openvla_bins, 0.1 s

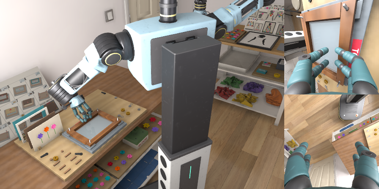R 313 -343 1370, 4 84 55, -90 27 -34, 112, tips 19 -66 131, 19 66 131, -19 66 131, -19 -66 131. L -305 129 1330, 46 87 19, -66 19 73, 14, tips 19 15 131, 19 -15 131, -19 -15 131, -19 16 131. Base. Camera 904, -4 -83 -55

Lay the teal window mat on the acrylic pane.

128 128 128 128 128 128 255 128 128 128 128 128 128 128 128 128 128 128 128 128 128 128 128 128 128 26 128 129 129 128 125 130 128 125 130 128 131 129 128 128 128
